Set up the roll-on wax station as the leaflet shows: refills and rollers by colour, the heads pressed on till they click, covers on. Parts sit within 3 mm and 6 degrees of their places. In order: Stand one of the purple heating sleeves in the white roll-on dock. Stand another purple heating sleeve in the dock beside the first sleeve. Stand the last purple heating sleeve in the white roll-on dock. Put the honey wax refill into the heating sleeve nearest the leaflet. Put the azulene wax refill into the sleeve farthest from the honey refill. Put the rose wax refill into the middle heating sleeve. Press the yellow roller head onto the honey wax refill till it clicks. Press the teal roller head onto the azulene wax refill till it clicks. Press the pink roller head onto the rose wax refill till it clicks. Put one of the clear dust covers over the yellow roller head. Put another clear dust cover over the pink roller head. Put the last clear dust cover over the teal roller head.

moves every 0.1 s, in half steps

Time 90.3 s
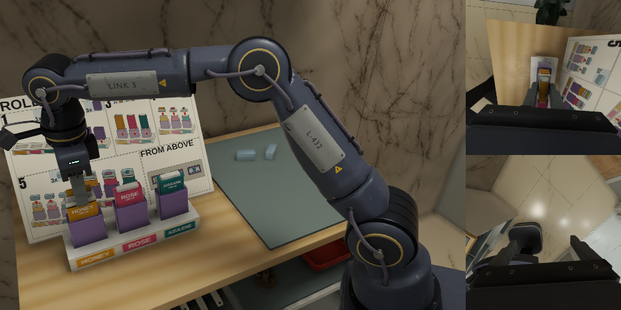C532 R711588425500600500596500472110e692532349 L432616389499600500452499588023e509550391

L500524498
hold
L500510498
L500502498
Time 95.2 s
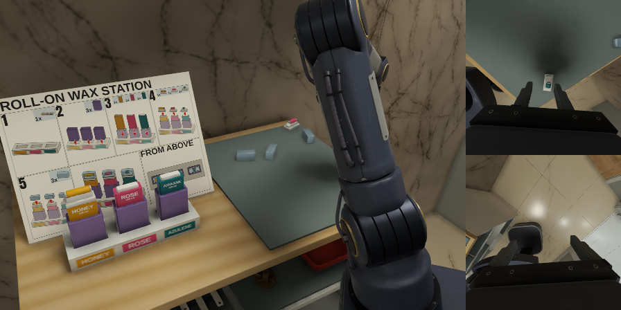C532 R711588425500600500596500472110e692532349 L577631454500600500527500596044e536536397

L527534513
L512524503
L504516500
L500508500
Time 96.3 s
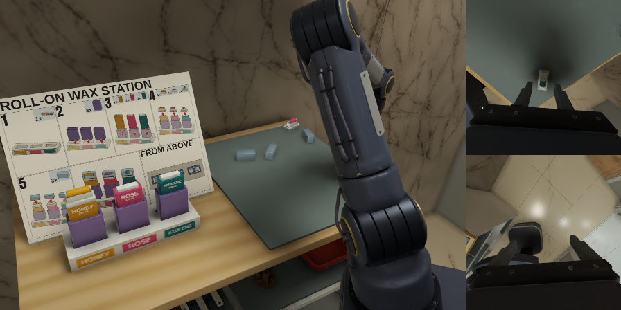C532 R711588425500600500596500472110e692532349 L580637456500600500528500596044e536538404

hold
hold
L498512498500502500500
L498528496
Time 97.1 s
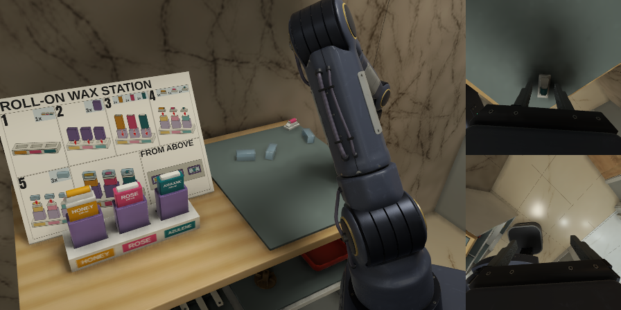C532 R711588425500600500596500472110e692532349 L580645455500600500528500596044e536541409

L500506498
hold
hold
L500498498500502500460
L500500498500502500460
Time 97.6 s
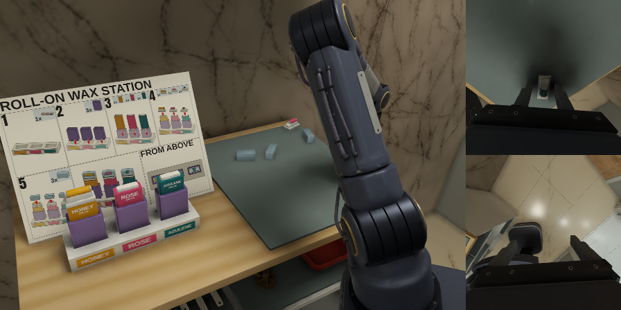C532 R711588425500600500596500472110e692532349 L580646455500600500529500596044e537541409

L500500498500500500460
hold
hold
L498498498500500500470
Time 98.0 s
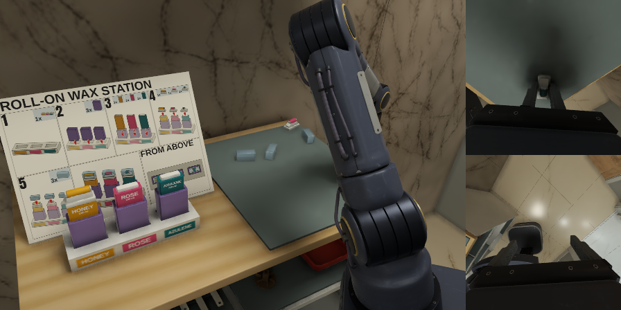C532 R711588425500600500596500472110e692532349 L580646455500600500529500596023e537541410

hold
hold
L500500498
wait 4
L498490498
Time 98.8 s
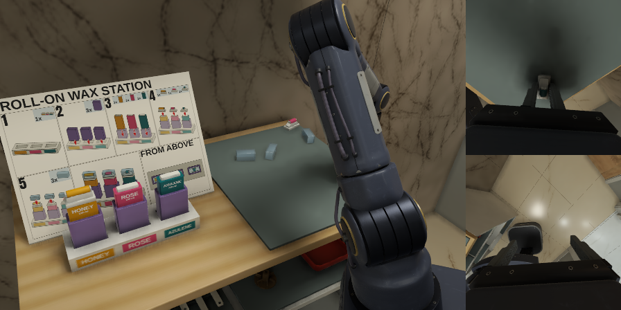C532 R711588425500600500596500472110e692532349 L580646455500600500529500596023e537541410

L492480494
L471466485500498498500
L451458476500496498500
L426454468500490500500
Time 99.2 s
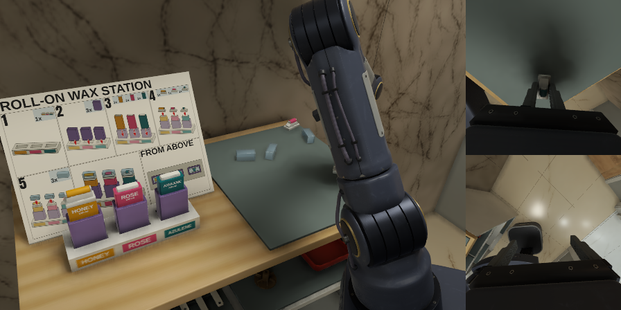C532 R711588425500600500596500472110e692532349 L572639452501600500527500596023e535537401

L412458462500484502500
L406464459500480500500
L404466459498478500500
L404468459498476500500
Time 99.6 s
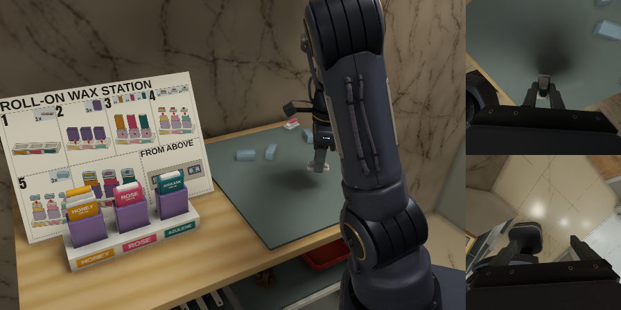C532 R711588425500600500596500472110e692532349 L553631444501600500512500599023e537531381

L402468459500476502500
L402470457500476502500
L404470457500476500500
L402468457500476500500
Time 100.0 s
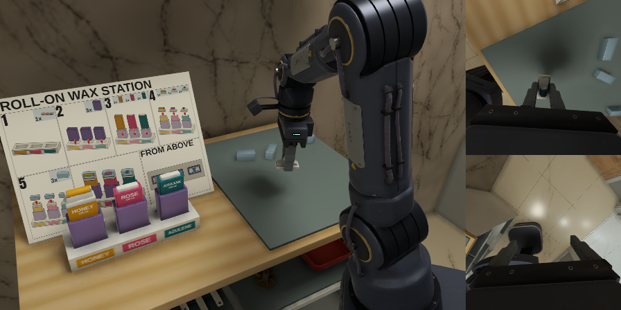C532 R711588425500600500596500472110e692532349 L534626437501600500496500600023e543529369

L404470459498478502500
L402468457498478502500
L404470457500478500500
L402468457500476500500
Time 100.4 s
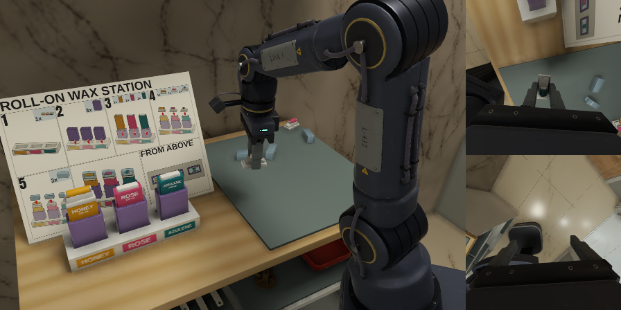C532 R711588425500600500596500472110e692532349 L511618427501600500478500598023e547528365

L400470457500476500500
L402470457498476502500
L402470457498476502500
L404470459500478502500
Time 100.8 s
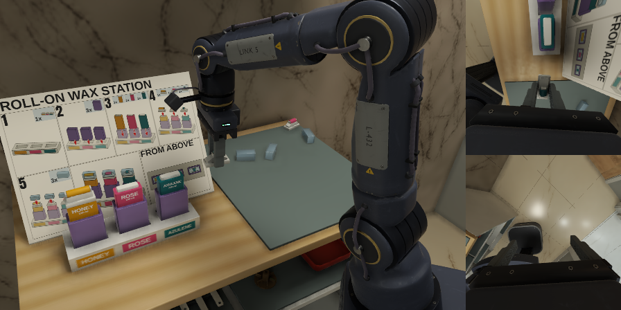C532 R711588425500600500596500472110e692532349 L491612419500600500461501592023e546528369

L404472459500478500500
L412478460500484500500
L426486468500492500500
L443496475500496502500
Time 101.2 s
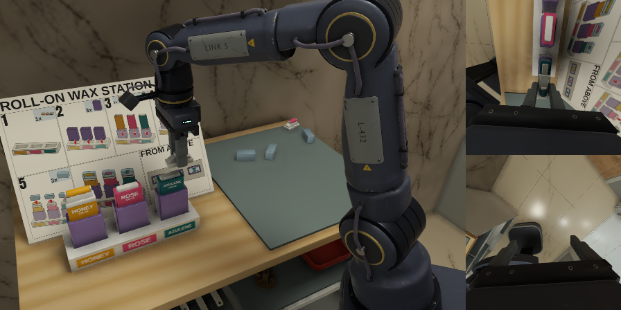C532 R711588425500600500596500472110e692532349 L475608412501600500453500588023e540530376

L463504482
L482504491
hold
L502500498
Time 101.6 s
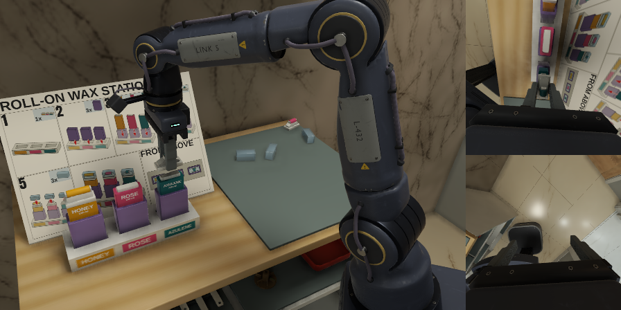C532 R711588425500600500596500472110e692532349 L469609410500600500452500588023e538531378

hold
hold
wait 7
L500508498
L502518498
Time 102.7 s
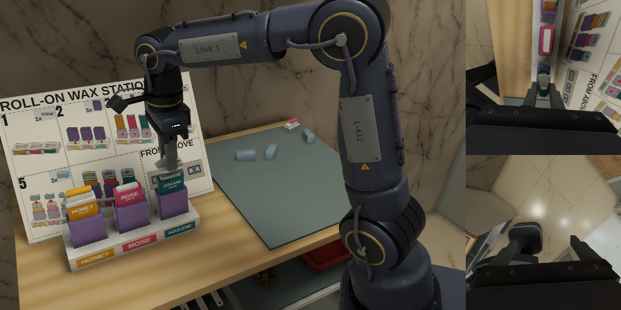C532 R711588425500600500596500472110e692532349 L470610410500600500452500588023e538531378

L502524498
L500522498
L500522498
L500522498
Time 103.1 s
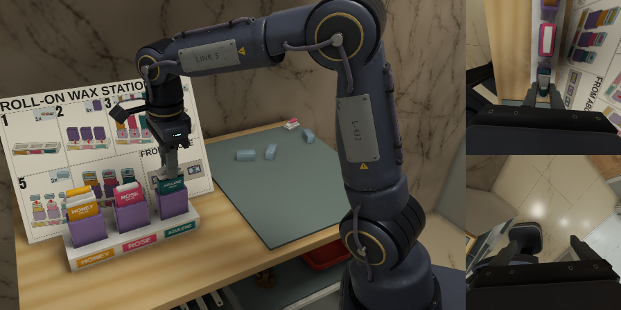C532 R711588425500600500596500472110e692532349 L470614410500600500452500588023e537531379

L502524498
L500528498
L500524498
hold
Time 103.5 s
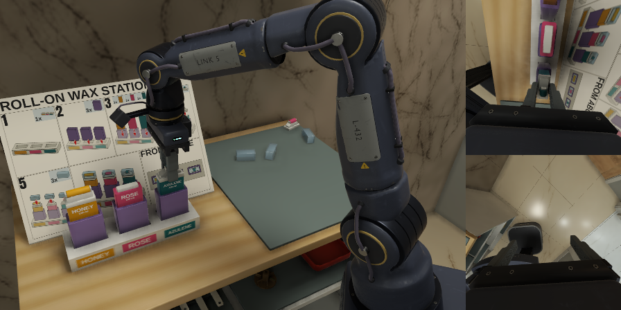C532 R712588425500600500596500472110e692531349 L470616410499600500452499588023e537531380

L500510498
L500502498
L500500498
hold
hold
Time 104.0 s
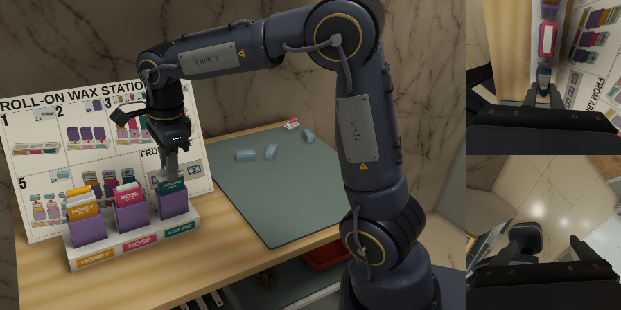C532 R711588425500600500596500472110e692532349 L470616410500600500452500588023e537531380

L502500498500500500521
hold
hold
hold
L500500498
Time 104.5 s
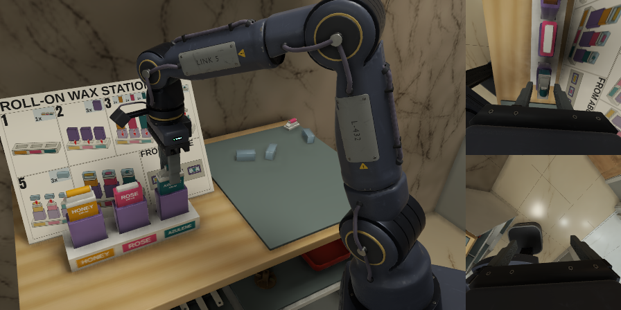C532 R711588425500600500596500472110e692532349 L470616410500600500452500588044e537531379

hold
L500496498
L500476500
L504454506
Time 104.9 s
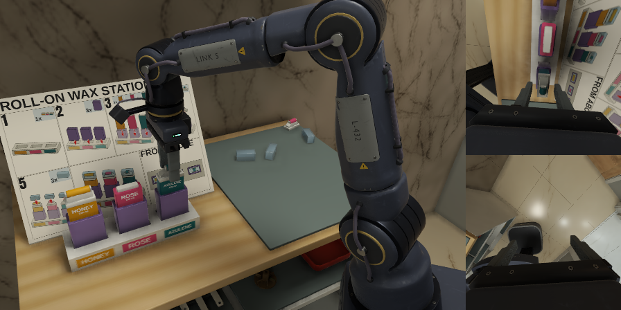C532 R711588425500600500596500472110e692532349 L470613411500600500452500588044e537531379

L521446527500502500500
L541450554500508500531
L554476575498518502500
L560506585498526504500
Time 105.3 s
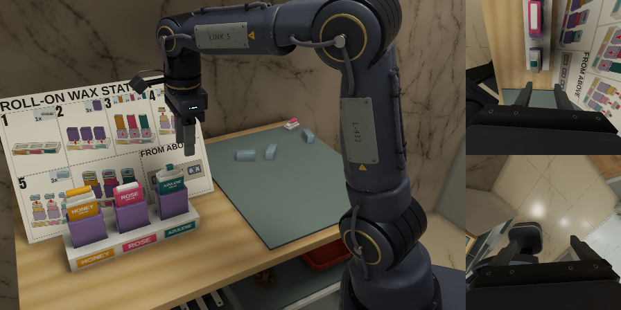C532 R711588425500600500596500472110e692532349 L479606423499600499460500592044e540530376

L565524591498532504500
L565524589500534504500
L567524593500536504500
L563524589500536506500
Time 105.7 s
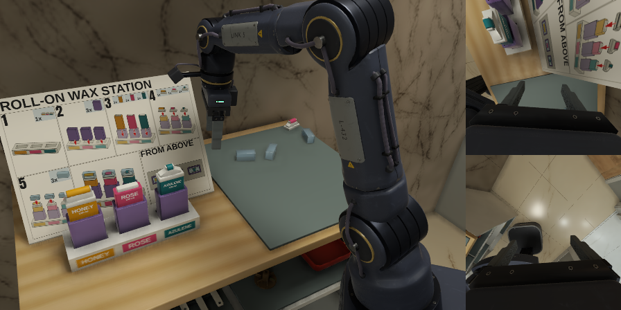C532 R711588425500600500596500472110e692532349 L492611442495600499484500599075e537531379

L565524591500536506500
L565524593500536506500
L563524591500534504500e478520547
L565524591502536504500
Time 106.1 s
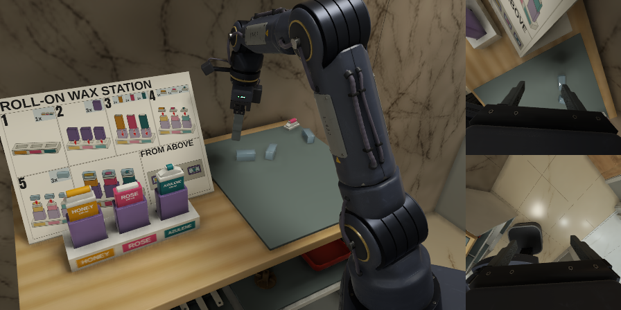C532 R711588425500600500596500472110e692532349 L506616462491600500510501600075e534534388

L563524591502536506500
L565522591502534506500
L565522591502534504500
L563522591504534504500
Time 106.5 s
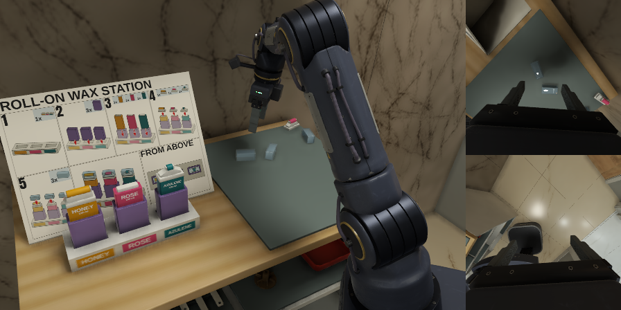C532 R711588425500600500596500472110e692532349 L518621479488599503532501595075e531540402

L563524591504536506500
L565524593504536506500
L565524591504536506500
L565522593504534504500
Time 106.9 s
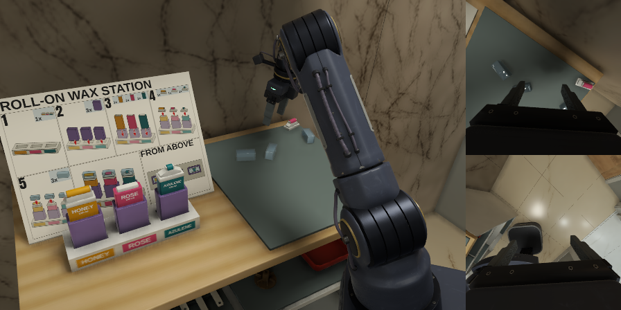C532 R711588425500600500596500472110e692532349 L531626498486599509555500584075e534547417

L567522593504534504500e522554577
L563522589504530504500e526558573
L556524577504524502500
L547524568504516502500
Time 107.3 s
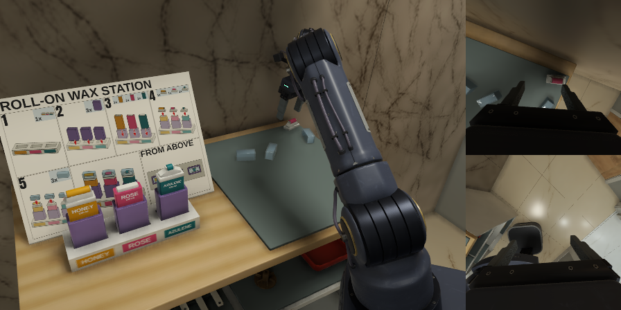C532 R711588425500600500596500472110e692532349 L546632519486598514573500569075e540559433

L532522546
L521522527
L509516512
L502510504
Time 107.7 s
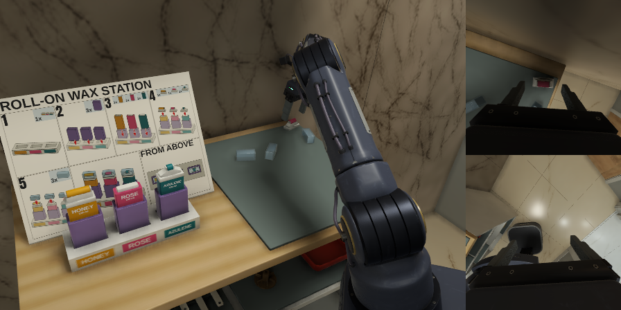C532 R711588425500600500596500472110e692532349 L550636524486598515574500568075e544565439

L500504500500500500500
hold
hold
hold
L500512496
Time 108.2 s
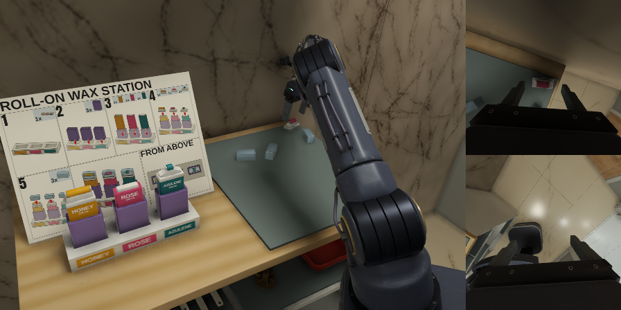C532 R711588425500600500596500472110e692532349 L550637524486598515574500568075e545566439

L502526496
L502534496500502500500
L500530496
L500524496
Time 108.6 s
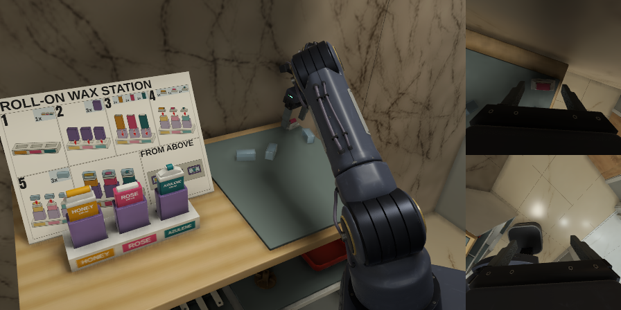C532 R711588425500600500596500472110e692532349 L551643524486598515574500567075e544567440

L500516498
hold
hold
L500498498502500500460
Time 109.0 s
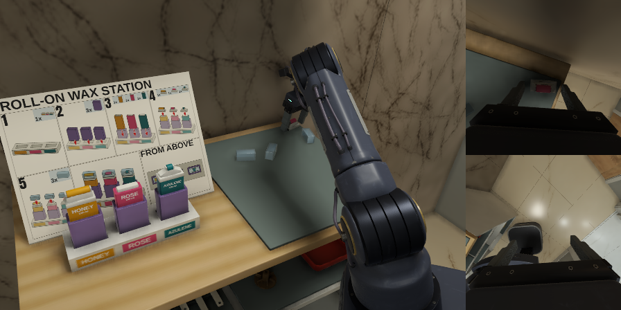C532 R711588425500600500596500472110e692532349 L550646524486598515574500567075e544568440

L500498498500500500460
L500498498500500500460
hold
L500498498
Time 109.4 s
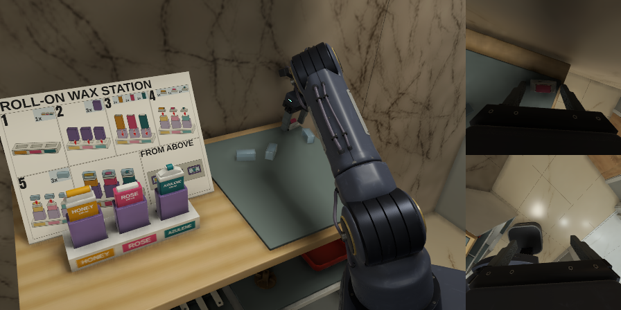C532 R711588425500600500596500472110e692532349 L551646524486598515574500567064e544568440

L500498498500500500460
L500498498500500500460
L500498498500500500490
L500498498500500500490
L500498498500500500490
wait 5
L500486496
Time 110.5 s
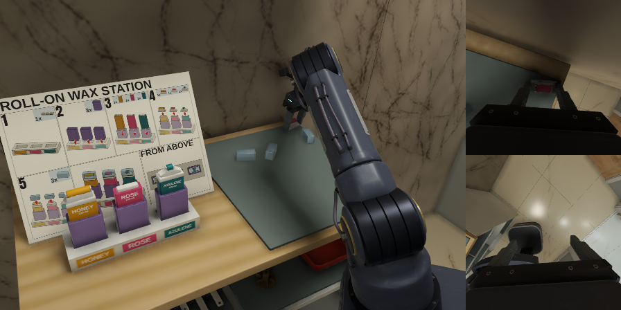C532 R711588425500600500596500472110e692532349 L550646524486598515574500567052e544568441

L500470496
L496440492
L489416485
L474404467500502500500
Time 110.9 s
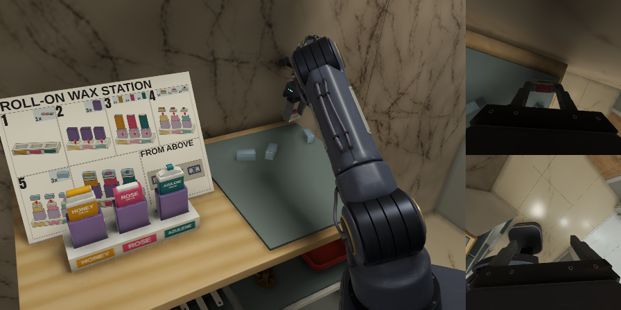C532 R711588425500600500596500472110e692532349 L549634523486598515574500567052e544563437

L461412448500504500500e469448447
L446428431500504500500e459442432
L440448419500504500500e458444422
L431462411500504500500
